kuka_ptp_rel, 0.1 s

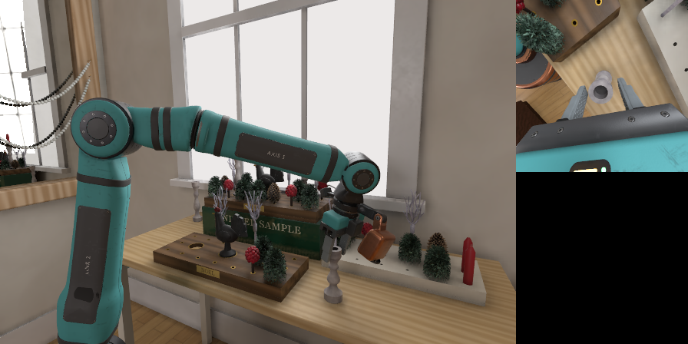R joints 49 5 101 12 82 53, 496 -427 128, 7 25 -97, 97 -26 0, 56. Camera -162 -694 445, 78 60 -15, 61 -79 -2

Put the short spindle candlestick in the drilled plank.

PTP_REL {A1 -0.01, A2 0.07, A3 -0.04, A4 -0.01, A5 0.05, A6 0.02}
GRIP(26.6)
